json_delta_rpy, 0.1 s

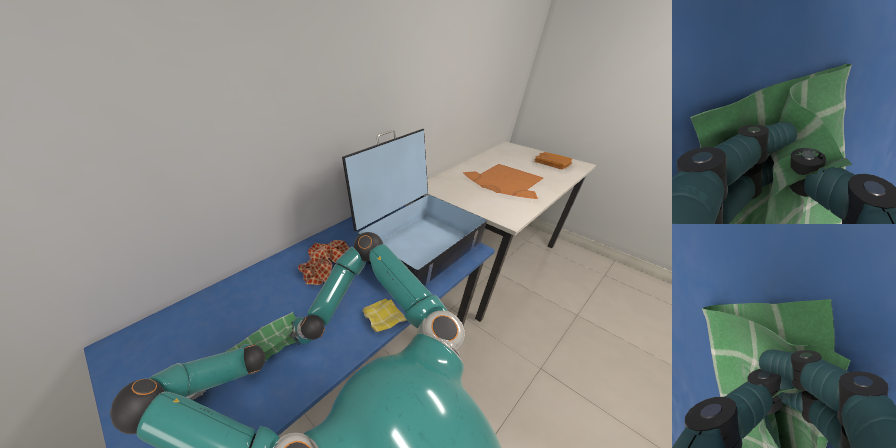R 528 -51 27, 62 -9 -78, -78 10 -62, 0, tips 0 8 140, 12 -6 142, -12 1 147. L 550 137 25, 61 -10 -79, 78 -11 61, 0, tips 0 0 143, 12 0 147, -12 -4 147. Base. Camera -150 317 1011, 64 -53 -56, -65 -76 -1

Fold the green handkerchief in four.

{}
